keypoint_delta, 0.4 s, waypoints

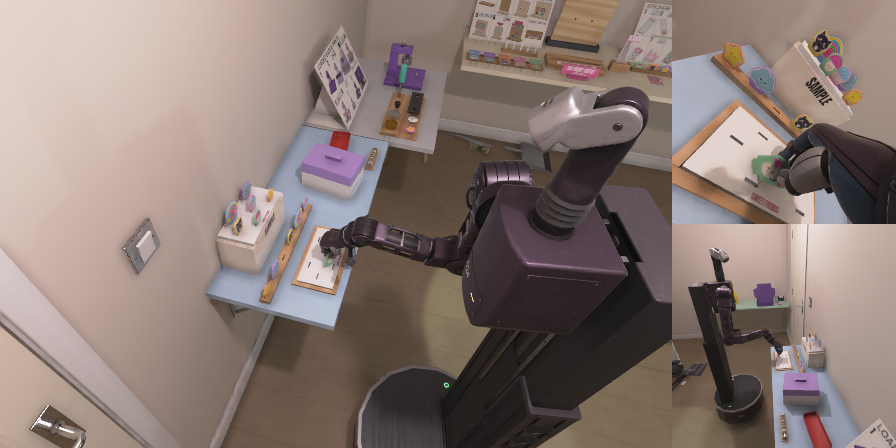R 25 962 748, 6 99 14, -90 0 43, 0, tips 17 35 104, 19 47 106, 3 42 104, -9 36 47, -18 35 42. Base. Camera 1019, 3 74 67, 100 -4 0

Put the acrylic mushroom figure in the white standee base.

R504504502492501502492500502t493530481i495475486m501490494r500499501l500500500 B500500500
